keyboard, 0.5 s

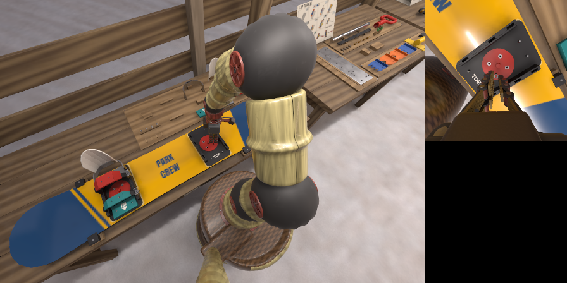R 4 772 437, -1 100 0, 0 0 100, 10. Base. Camera 867, 0 88 48, 100 0 0

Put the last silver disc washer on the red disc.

> d7 f28 w1 q1 x10
